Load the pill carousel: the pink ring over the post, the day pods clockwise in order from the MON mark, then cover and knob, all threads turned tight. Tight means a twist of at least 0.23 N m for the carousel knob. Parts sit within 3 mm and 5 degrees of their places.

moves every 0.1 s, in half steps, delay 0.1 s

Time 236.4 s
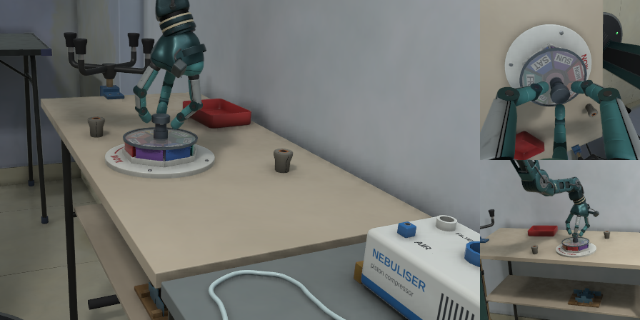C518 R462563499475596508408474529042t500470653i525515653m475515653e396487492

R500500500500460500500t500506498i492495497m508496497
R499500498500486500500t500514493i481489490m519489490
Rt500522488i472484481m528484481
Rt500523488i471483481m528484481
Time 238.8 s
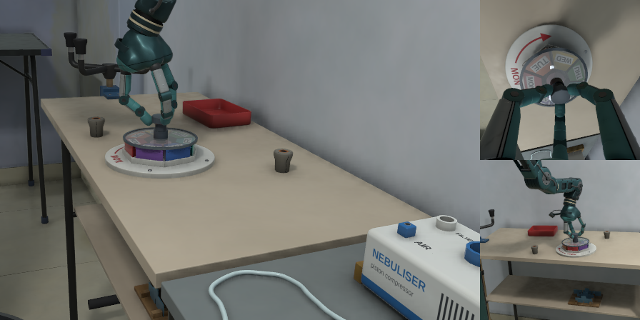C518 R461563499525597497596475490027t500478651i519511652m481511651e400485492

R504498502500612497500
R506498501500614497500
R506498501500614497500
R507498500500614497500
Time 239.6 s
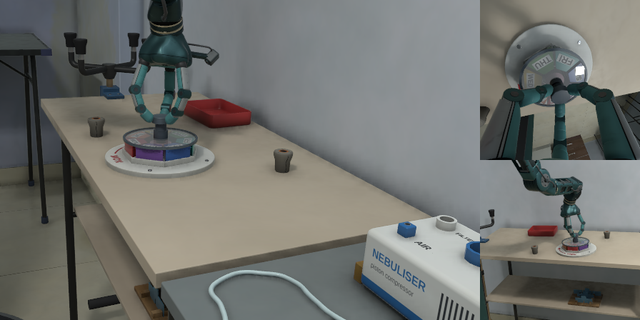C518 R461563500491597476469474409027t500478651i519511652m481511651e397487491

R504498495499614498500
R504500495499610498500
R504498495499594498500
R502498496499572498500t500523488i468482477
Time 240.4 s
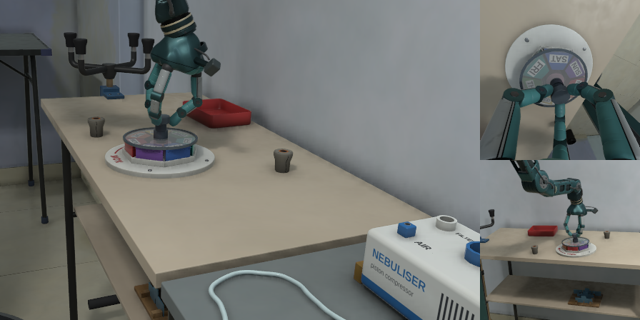C518 R462563499475597494407474475027t500478651i519511652m481511651e396487491

Rt500513495i481489490m519489490
R500496497t500501499i498499499m502499499
Rt500499500i501500500m499500500
R500496497498496501500t500499500i501501500m499501500
R500496500498474501500t500499500i501501500m499500500
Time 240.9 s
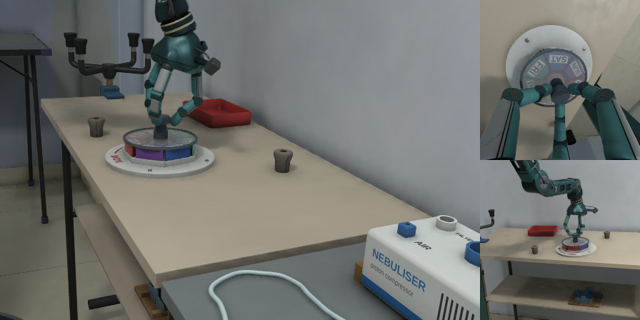C518 R462563499475597493407474474032t500476651i521512652m478512652e396487491

R497498502500448500500t500498499i502501499m499500499
R494500502501420502500t500496500i503502500m498501499
R494502502500400503500t500498500m498501499
R497502502500390500500i502501500
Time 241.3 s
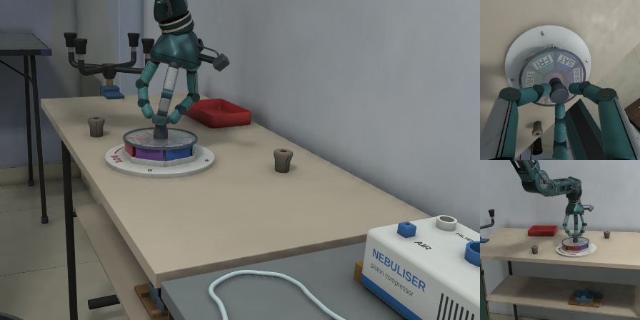C518 R461562499480597483428474436036t500474651i523513652m477513652e396487491

R497502502500388500500t500499500i502501500m498501500
R496500501500390500500t500498501
R497500500501390502500i502501501m498501501
R499500498501390502500t500498501
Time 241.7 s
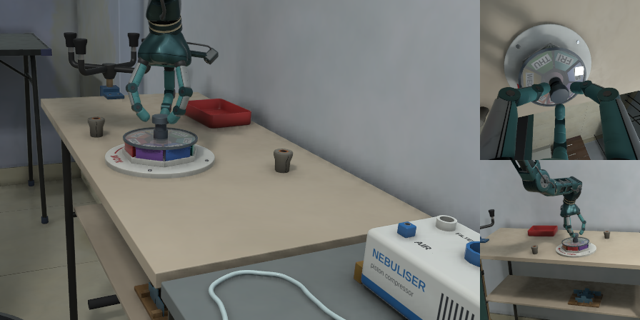C518 R461563499502596474508474404041t500472652i525514652m475514652e397487491

R499500498500388500500t500498500
R496500498500390500500
R499500498500390500500t500499500
R499500498500390500500
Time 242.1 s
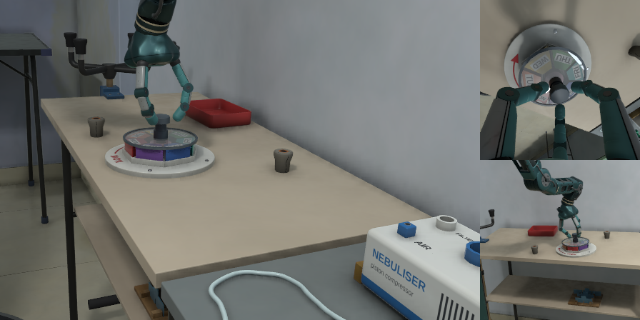C518 R461563499521596484576474441043t500470652i526515653m474515652e399486491

R499500498498388501500
R500500497498390501500
R500500497501390502500
R500500497500388500500
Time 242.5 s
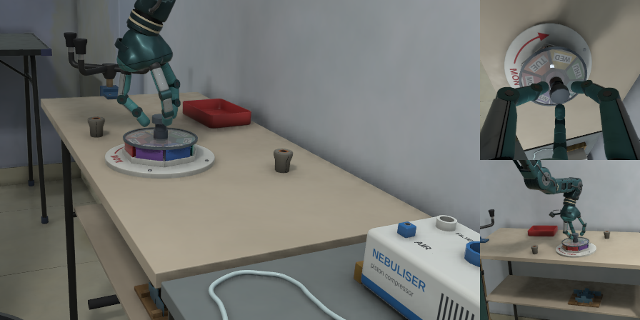C518 R461563499526596502596474507043t500470652i526515653m474515652e399485492

R500500497500390500500
R502500499500390500500
R503500498500390500500
R503502498500388500500
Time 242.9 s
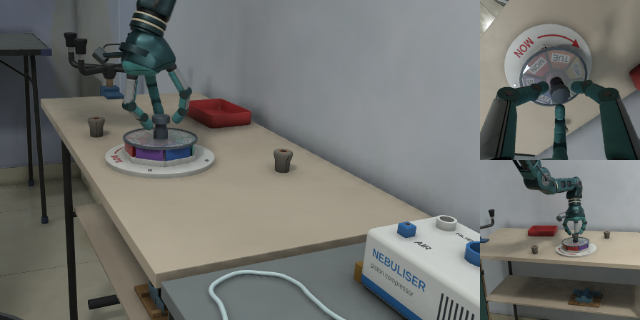C518 R461563499514596523552474581043t500470652i526515653m474515652e399485492

R503500500499392498500t500502500i497498500m502499500
R503500500499410498500t500508500i492495500m507496500
R500500500498434501500t500511500i490495500m510494500
R500500500498464501500t500506498i491495496m509495497
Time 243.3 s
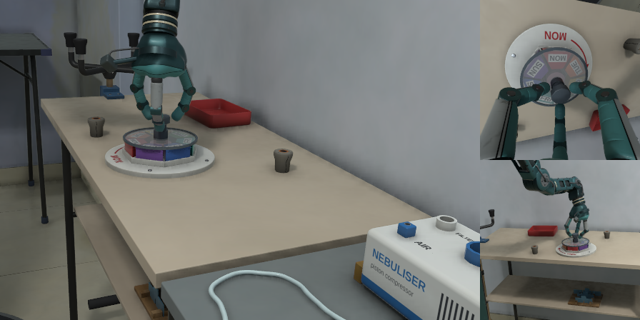C518 R461563499497597526490474596032t500476652i521512653m479512653e398486492

R500500500499488498500t500512494i481489489m517490490
Rt500518490i474485483m524486484
Rt500520490i473484482m526485483
Rt500521489i471483480m528484481
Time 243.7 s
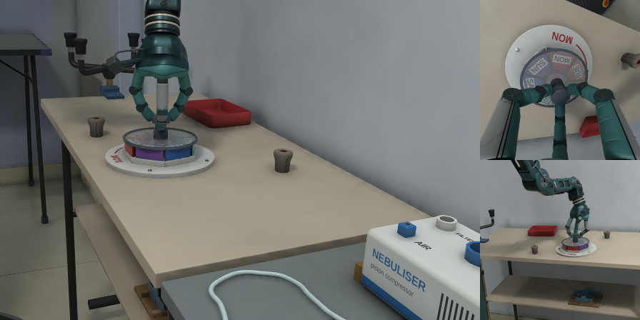C518 R461563499496597525485475596028t500478651i519511652m481511651e397486493

R500498500502504499500t500522488i469482478m529483479
R500498500502522499500
R500498500501544502500
R498498501501568502500
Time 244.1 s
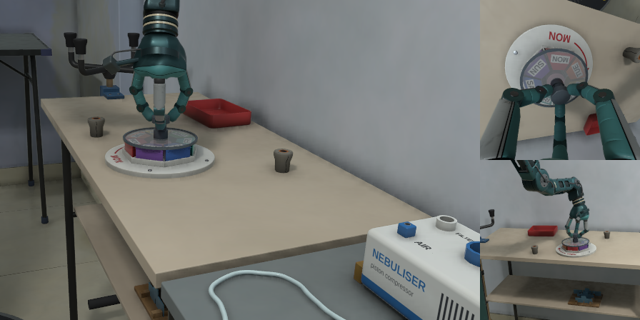C518 R461563499499597526495474597027t500478650i519511652m481511651e397486493

R498498501500586500500
R497498502500594500500
R497498502502596499500
R498498501502598499500
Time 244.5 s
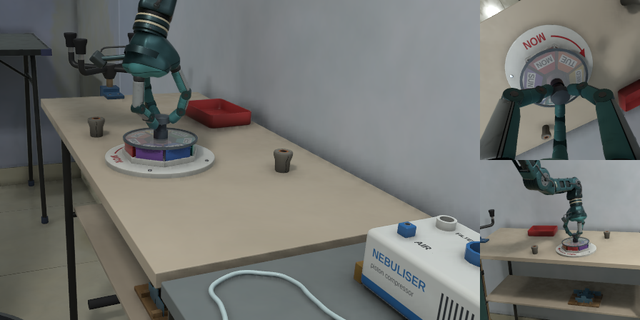C518 R461563499514597521553474581027t500478650i519511652m481511651e399486493

R500498503501596502500
R500498503501580502500
R500498503500562500500
R500498500502538499500
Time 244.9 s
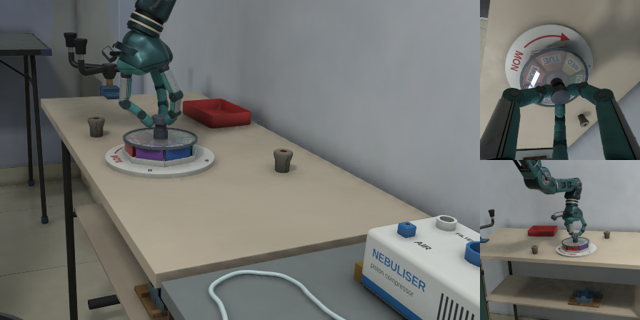C518 R461563499524597509590475536027t500479650i519511651m481511651e400485493

hold
hold
Rt500516492i476486486m523487486
Rt500506498i491495496m508495496
Rt500499500i500500501m499500500
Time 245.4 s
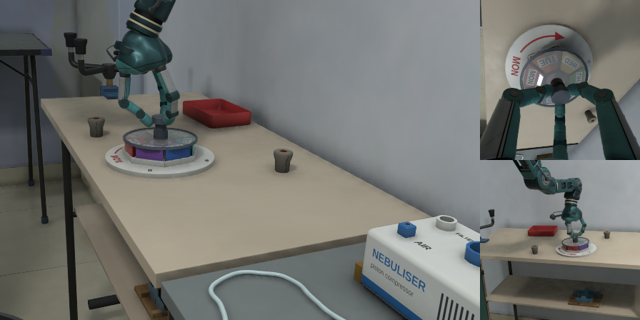C518 R461563499525597507592474528027t500479650i519511652m481511651e400485492

Rt500499500i501500500
Rt500498500i501501500m499501500
Rt500498500i501501499m498501500
Rt500497500i502501499m497502500
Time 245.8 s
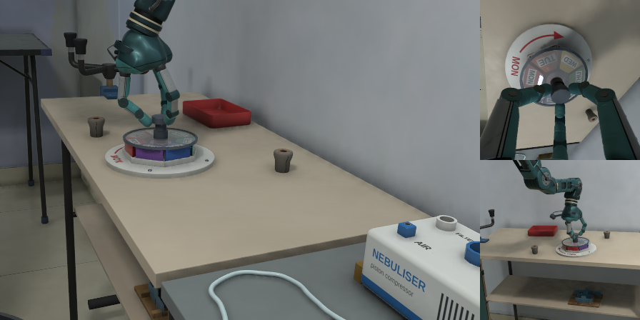C518 R461563499525597507593474526032t500476651i522513652m479512652e400485492

hold
hold
Rt500499500i502501500m498501500
Rt500498501i502501501
R498496501498500497500t500498501i502501501m498501501
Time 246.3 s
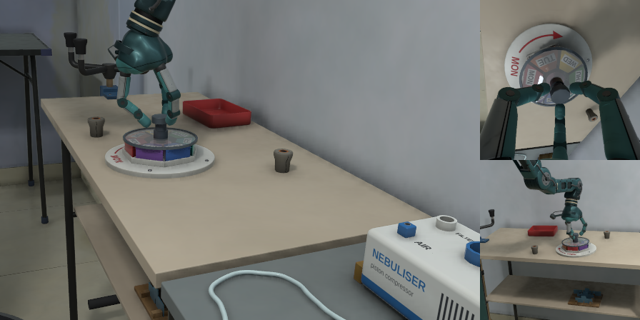C518 R461563499525597507593474525038t500473651i524514652m476514652e400485492

R498490501496500491500t500498501i502501501m498501501
R498478501493502483500t500498501
R494468502489502474500
R487458506487502468500
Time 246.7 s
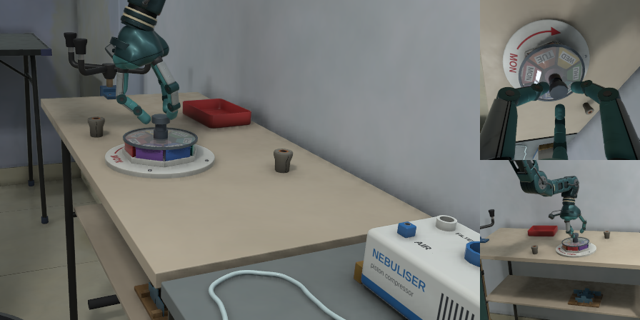C518 R461559499537593501589464526043t500470652i526515653m474515653e390490493

R481450508485504464500
R474442511485504461500
R469440512486504463500
R475452510491502472500
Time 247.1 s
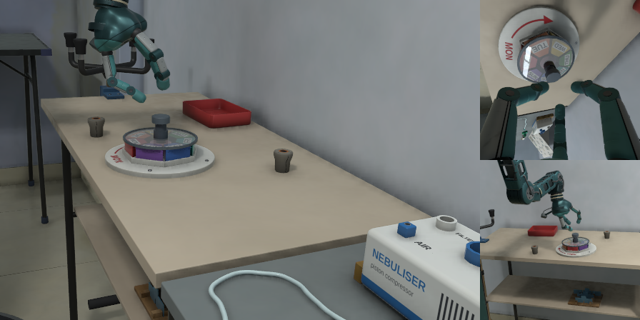C518 R456546501560579491578444529043t500470653i526515653m474515653e372496492

R483468507492502481500
R492486503496500491500
hold
R502500499500500500500
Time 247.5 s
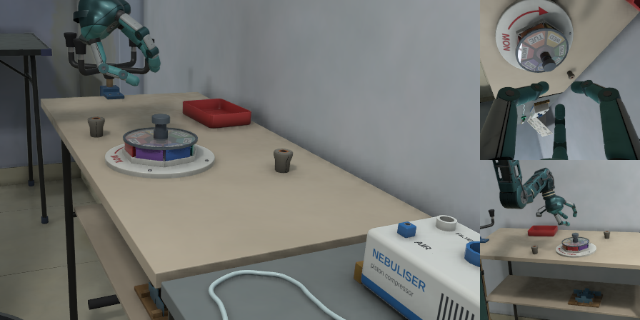C518 R454542502567573488573438531043t500470653i526515653m474515653e367497492

R500500500
hold
hold
hold
hold
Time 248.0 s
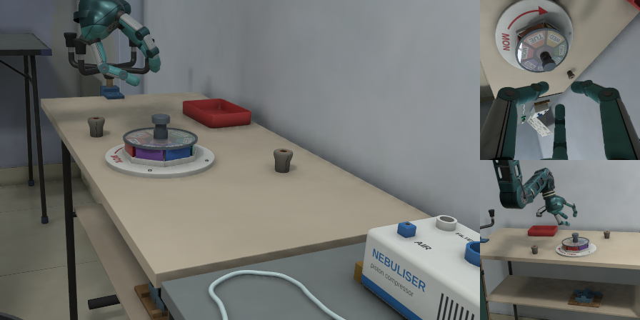C518 R454542502567573488573439531043t500470653i526515653m474515653e367497492

hold
hold
hold
hold
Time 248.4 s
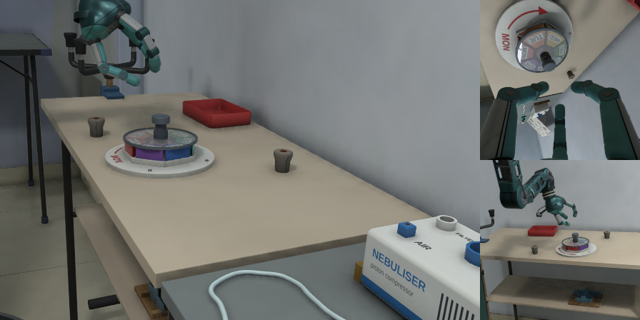C518 R454542502567573488573439531043t500470653i526515653m474515653e367497492

hold
hold
hold
hold
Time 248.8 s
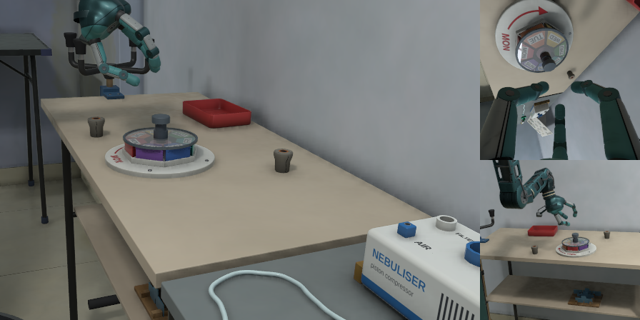C518 R454542502567573488573439531043t500470653i526515653m474515653e367497492

done
